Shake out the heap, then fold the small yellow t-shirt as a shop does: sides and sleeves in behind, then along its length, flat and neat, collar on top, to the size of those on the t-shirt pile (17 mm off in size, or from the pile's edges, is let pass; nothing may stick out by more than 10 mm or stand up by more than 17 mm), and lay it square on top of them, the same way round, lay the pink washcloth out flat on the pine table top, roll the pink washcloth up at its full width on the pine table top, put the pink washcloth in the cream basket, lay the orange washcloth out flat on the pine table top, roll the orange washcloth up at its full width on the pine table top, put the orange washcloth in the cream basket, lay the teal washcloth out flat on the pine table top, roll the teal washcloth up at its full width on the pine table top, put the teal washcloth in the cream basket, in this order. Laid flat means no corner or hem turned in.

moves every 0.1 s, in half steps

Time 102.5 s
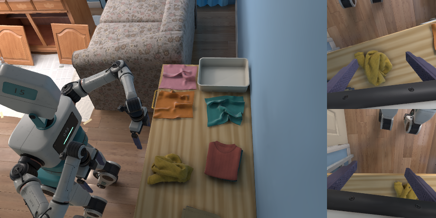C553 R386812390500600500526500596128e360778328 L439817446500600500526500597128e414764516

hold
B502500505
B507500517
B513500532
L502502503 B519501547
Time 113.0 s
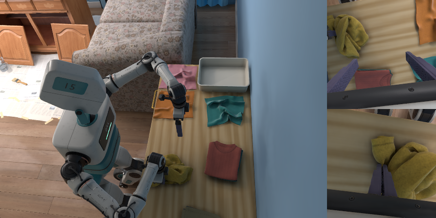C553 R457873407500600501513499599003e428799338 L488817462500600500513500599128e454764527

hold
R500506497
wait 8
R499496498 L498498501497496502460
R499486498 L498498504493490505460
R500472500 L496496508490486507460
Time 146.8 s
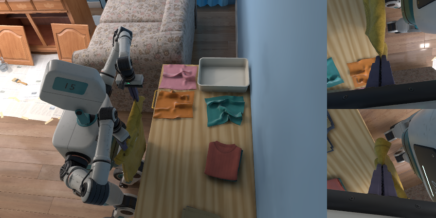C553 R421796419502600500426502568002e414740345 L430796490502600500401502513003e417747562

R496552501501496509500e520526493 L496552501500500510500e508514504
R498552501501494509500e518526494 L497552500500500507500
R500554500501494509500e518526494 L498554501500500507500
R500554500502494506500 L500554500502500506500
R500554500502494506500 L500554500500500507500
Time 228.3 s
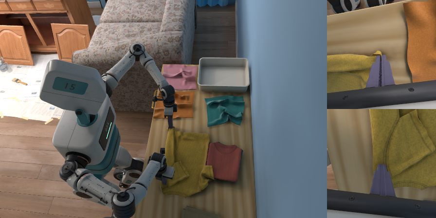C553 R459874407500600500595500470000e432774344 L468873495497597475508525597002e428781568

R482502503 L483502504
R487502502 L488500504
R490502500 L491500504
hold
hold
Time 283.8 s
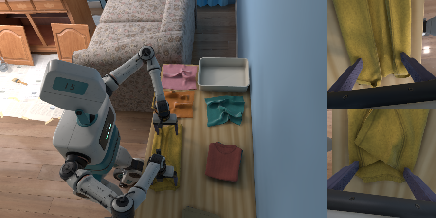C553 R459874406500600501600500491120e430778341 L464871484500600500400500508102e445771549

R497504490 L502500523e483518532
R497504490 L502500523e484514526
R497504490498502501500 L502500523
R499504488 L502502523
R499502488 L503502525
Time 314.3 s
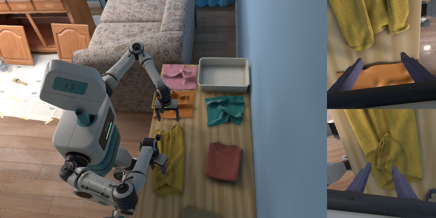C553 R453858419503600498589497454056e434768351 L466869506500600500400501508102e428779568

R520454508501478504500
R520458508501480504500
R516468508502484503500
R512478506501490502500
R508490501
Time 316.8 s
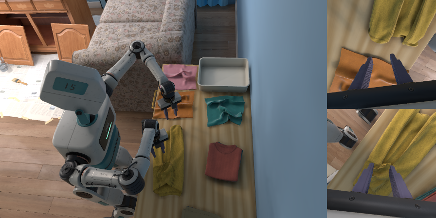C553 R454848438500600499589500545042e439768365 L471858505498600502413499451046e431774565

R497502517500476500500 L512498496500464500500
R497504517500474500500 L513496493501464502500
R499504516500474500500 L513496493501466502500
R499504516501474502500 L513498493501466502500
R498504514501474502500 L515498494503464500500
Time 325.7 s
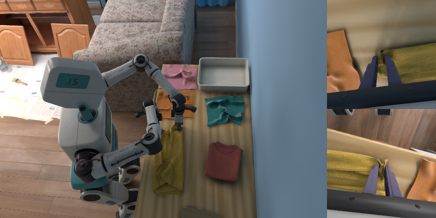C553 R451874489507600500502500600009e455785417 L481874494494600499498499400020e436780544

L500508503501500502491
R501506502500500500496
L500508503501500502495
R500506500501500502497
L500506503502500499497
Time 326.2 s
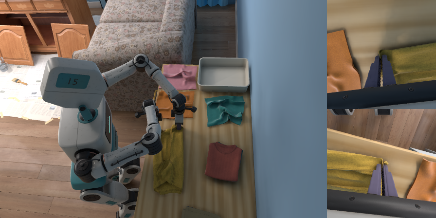C553 R451874489507600500502500600004e455785417 L481874493493600499497499400003e436781544

hold
hold
L500508503501500502500
L500508503501500502497
R500508500
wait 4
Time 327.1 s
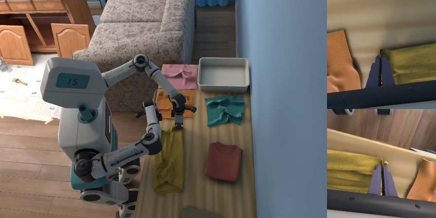C553 R451874489507600500502500600004e455785417 L481874494493600500497500400003e437780544

R500500500 L500498503
R499492498 L498490501
R500480497 L500478497
R501470494500502500500 L500466493
R500464490 L502458489
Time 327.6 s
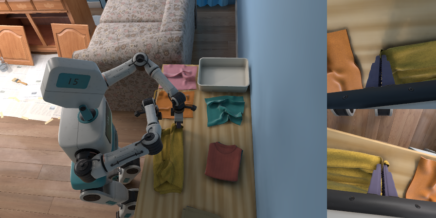C553 R451869488507600500503500600004e455783416 L481868493493600500497500400003e436778544

R501462487 L501456487
R500464486 L500456483
R498464484 L500458480501500502500
R499464481 L501460477
R500466480 L500460476
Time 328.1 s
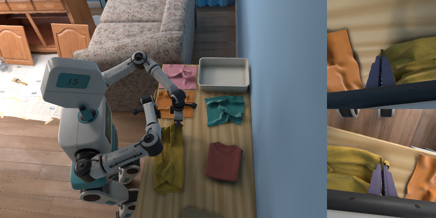C553 R451858483507600500503499600004e457777411 L481856487493600501498500400003e437773541

R501468477 L500462473
R499470474 L500464473
R500470473 L501468470
R501472470 L501470467
R500474468 L500470463
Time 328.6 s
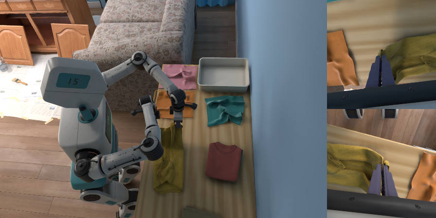C553 R451850476507600500503500600004e458772403 L481847479492600501498500400003e438768536

R500476468 L500472463
R501478467 L499474461
R502480464 L500478458
R499484461 L500482458
R498488462 L501486457
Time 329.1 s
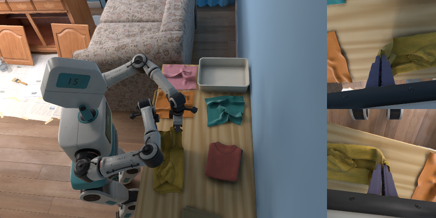C553 R451845466507600500503499600004e458768393 L481841468492600501497501400003e440766527

R498490462 L500488456
R499492461 L499490454
R501492460 L499492454
R501494460 L500494456
R498496462 L500496458
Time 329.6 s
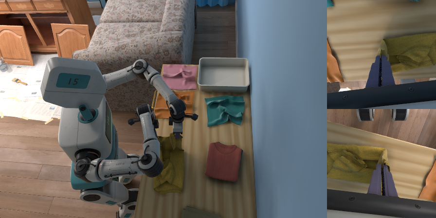C553 R450843455507600500503499600004e458767382 L481838456492600501497501400003e442765516

R498498467 L499498461
R500498476 L499498471
R500500483 L500498480499500498500
R500500490 L500500490
hold
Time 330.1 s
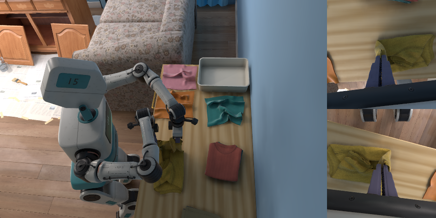C553 R450842450507600500503500600004e457767376 L481838450493600500498500400003e442766511

hold
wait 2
L500500503 B500500499
R500500503500498500500 L500500503500498500500 B500500497
R499500506 L501500504 B500500495
R499500506e499492508 L500500507 B500500492
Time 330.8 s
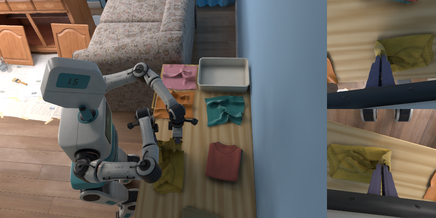C553 R450842450507600500503500600004e456767376 L481838449493600500497500400003e443766511

R499500506500498500500 L500500510501498502500 B500500489
R500500507500496500500 L499500513501496502500 B500500487
R501500512500496500500 L499500516500496500500e496490515 B500500485
R500500517500496500500 L500500520500496500500 B500500483
R498500518500494500500 L500498524500494500500 B500500482
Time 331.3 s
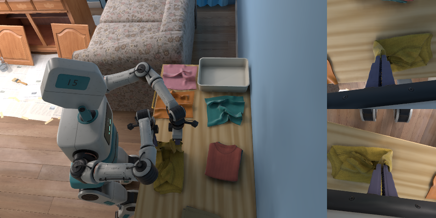C553 R450842448507600499505500600004e453766374 L481838447493600501495500400003e446764510

R500500520500494500500 L500500527500492500500 B500500481
R499500523500492500500 L499500530500492500500 B500500479
R499500523500492500500 L500500532500492500500 B500500478
R499500523500492500500 L499500533500492500500 B500500477
R499500526500492500500 L499500533501492502500 B500500477
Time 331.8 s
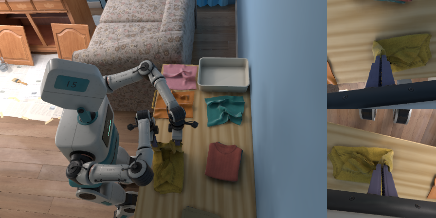C553 R450842447507600499506501600004e448767373 L481838446493600500495500400003e450763511

R500500527502492499500 L498500536501492502500 B500500477
R500500527502492499500 L500500537500492500500 B500500477
R500500527500490500500 L500500537500492500500 B500500478
R500500527500490500500 L500500537500492500500 B500500479
R500500527500492500500 L500500537500490500500 B500500480
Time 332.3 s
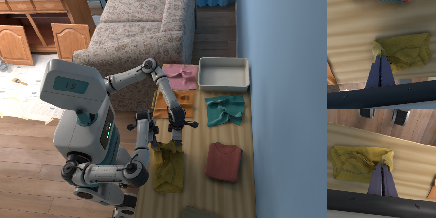C553 R450842447507600499506500600004e443767373 L481838446493600500494500400003e455762513

R499500526500492500500 L500500534501492502500 B500500481
R497500524500492500500 L500500532501492502500 B500500483
R501500522502492499500 L499500530500492500500 B500500485
R500500520500494500500 L498498528500494500500 B500500487
R498500518500496500500 L500498524500494500500 B500500489
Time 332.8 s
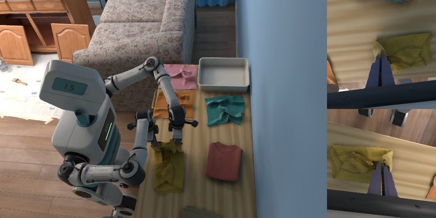C553 R450842448507600499505500600004e440768374 L481838447492600500495500400003e458762516

R499500516500494500500 L501500522500494500500 B500500491
R502500513 L500500517 B500500494
R501500512500498500500 L500500514502498499500 B500500497
R499500508500498500500 L499502513502496499500
R499500506500496500500 L500500510
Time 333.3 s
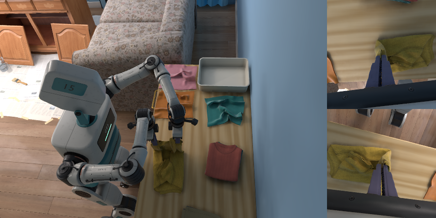C553 R450842450507600500503500600004e439768376 L481838449493600501498500400003e458762518

R501500504 L499500506
R500500503 L500500503
hold
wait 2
R503500493 L500500493
R502500486502500499500 L500502483
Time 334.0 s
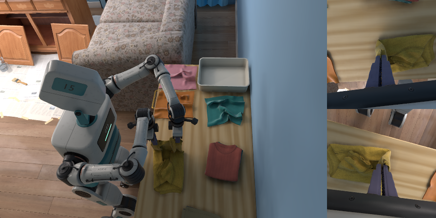C553 R450842450507600500502500600004e439768376 L481838450493600501498500400003e458762518

R501502477504500499500 L500504473
R501504470 L500504468
R500506466504500502500 L500506463
R499508464506500501500 L500508458502500499500
R499510461506500501500 L499512457
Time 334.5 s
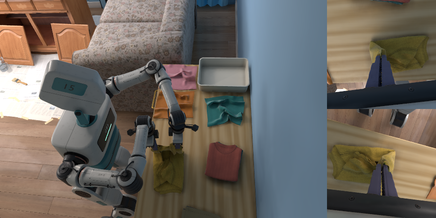C553 R450843442507600504502496600004e437770365 L481839441493600501498501400003e460763509

R499510461504500499500 L500514458502500499500
R498512462504500499500 L501514460
R498514462506500501500 L498514460502500499500
R500514463506500501500 L498518460
R500516466507500500500 L500522463503500500500
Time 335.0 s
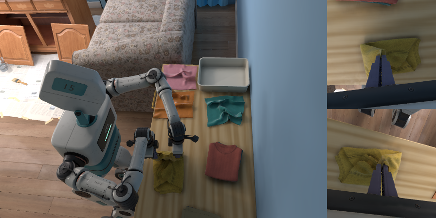C553 R450847432507599509502491600004e433774351 L480843430493600503498503400003e460765497

R498520467507500500500 L500524466
R500522466507500500500 L499526464502500499500
R500524468507500500500 L500528466
R500526468507500500500 L500528468502500499500
R500524468506500501500 L498530470
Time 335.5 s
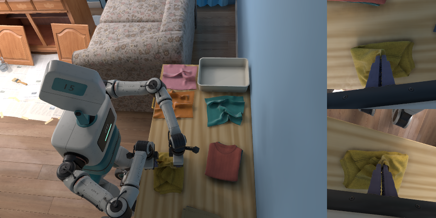C553 R450852423508598516502484599004e426779339 L480850421493600505498505400003e460771486

R499524471506500501500 L500530468502500499500
R500526473507500500500 L501532470503500500500
R500530473 L499532471
R500530473504500499500 L500532473502500499500
R500528476507500500500e472514471 L501532474
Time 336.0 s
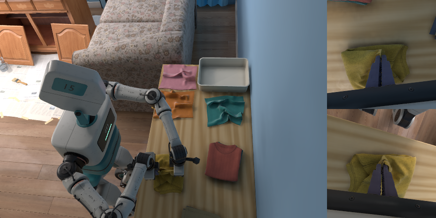C553 R450861415507597521502478598004e419785330 L480860412493599507498507400003e458778475

R498526477 L498532477502500499500
R499526481504500499500 L499530478
R501520487504500499500 L501524484
R500514490 L500516490
R499508496 L501508494
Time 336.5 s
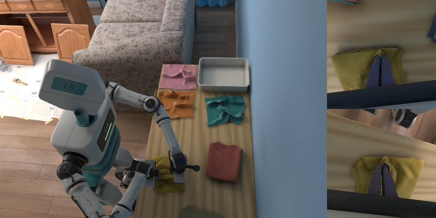C553 R450867410508596526502474597004e414788326 L480867407493599508498508400003e455783468

hold
L500500500
hold
hold
L500500500503500500500
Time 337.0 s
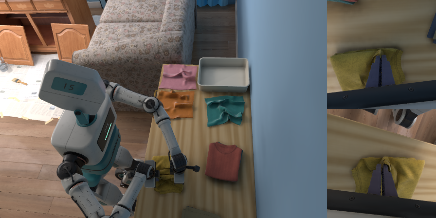C553 R450867410508596525502474597004e413789326 L480867407493599508498508400003e455783468

R500500497500500500522 L500500500503500500523
R501500494 L498500494
R501500492 L500500490
R500500490 L499500488
R500500490 L500500493
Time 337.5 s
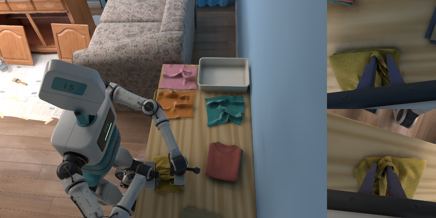C553 R450867408508596525502474597026e412789325 L480867405493599509498509400026e454784465

L499500496
hold
hold
hold
R498490497 L502492499
R497480492 L502482499497500500500
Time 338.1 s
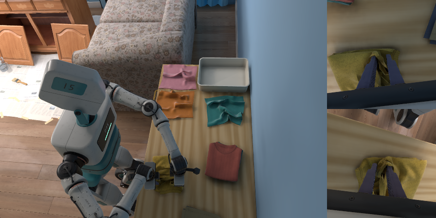C553 R450866407507596525502474597026e411788324 L480866404493599509498509400026e453784465

R499472491 L500472497
R501468492 L500466497
R501466494496500501500 L500466500497500500500
R500468500491500501500 L501468504496500501500
R498470511486500500500 L500470514496500501500
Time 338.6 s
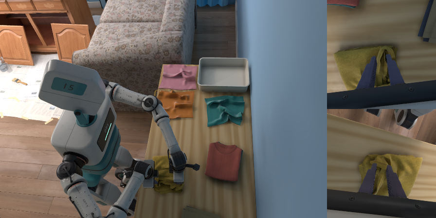C553 R449858406507597522502477597026e411784324 L480858404494600506498506400026e455779468

R498472518483502500500 L501472522496500501500
R498474528481500501500 L503474535496500501500
R500478537481500501500e554464562 L503478542494500502500
R500482544484500502500e552466569 L501482546494500502500
R500486544486500500500 L501486546496500501500
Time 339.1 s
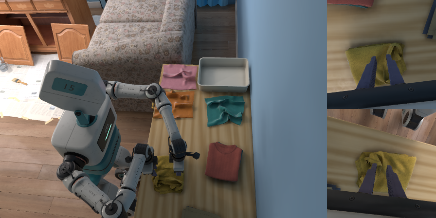C553 R449851414507600506502494600026e425775338 L481851414493600501498501400026e459773483

R500490537490500500500 L502490538
R499496530494500499500 L501496529498500501500
R499498516497500500500 L499500516
R501500504
L500500500
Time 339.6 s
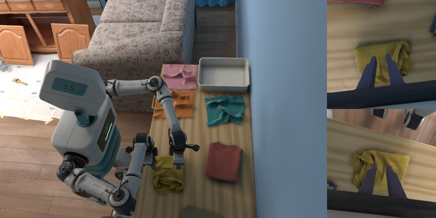C553 R449850421507600500503500600026e430773347 L481850420493600499498499400026e461771491

hold
L500502500
R500508503497500500500 L498508501498500501500
R501516504 L498516504496500501500e503500510
R505524507494500499500 L496524508494500502500
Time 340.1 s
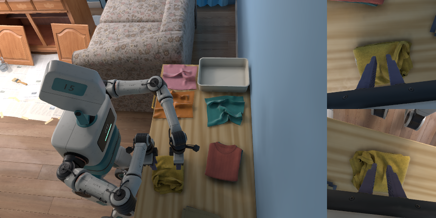C553 R449851421507600499503501600026e431773349 L481851420493600499498498400026e461771492

R503532508492500499500 L493530507493500500500
R503538508489500498500 L495538506491500501500
R503542505489500498500 L496542505490500503500
R503544500490500500500 L497544502491502501500
R500544500492498499500 L498544501493500500500
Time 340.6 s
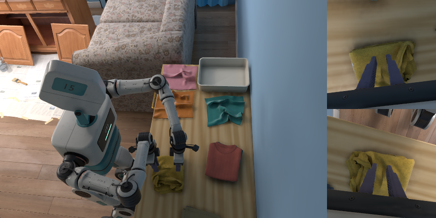C553 R450862423508599489503510599026e436777357 L479862422491599490497490401026e463776498

R500540500 L497540500496500501500
R501536502 L500536500
R500528500 L502528499
R499520498 L500520500
R500510500 L500510500
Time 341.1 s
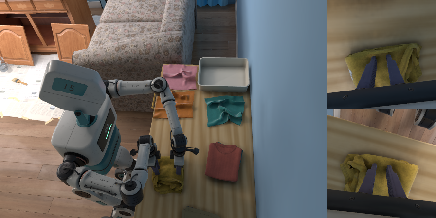C553 R450871422509599488502512599026e437782359 L479871422491599488497488401026e464781498

hold
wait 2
L500502500
R500502500 L500504500
R500504500
L500504500
